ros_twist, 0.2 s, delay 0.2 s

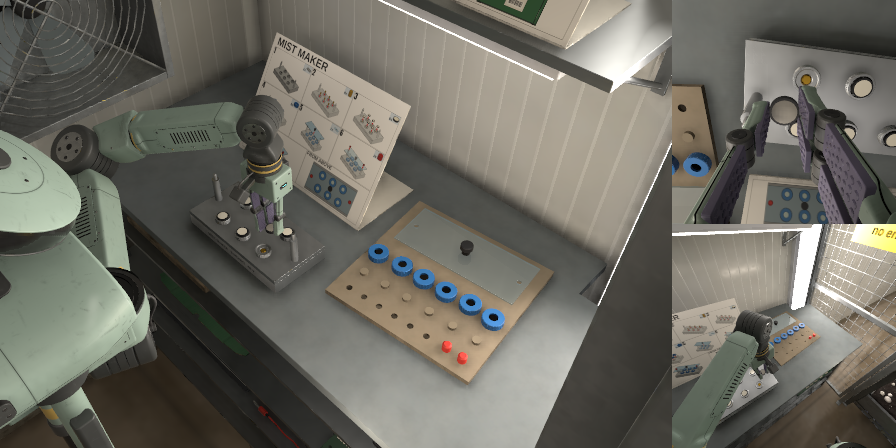R 590 29 141, 0 0 -100, -12 99 0, 23. Camera 33 -721 1074, 49 50 -71, 71 -70 0

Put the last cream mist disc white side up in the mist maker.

twist: {linear: {x: -0.004, y: 0.009, z: -0.095}, angular: {x: 0.00, y: 0.00, z: 0.00}}
gripper: {position: 0.017}
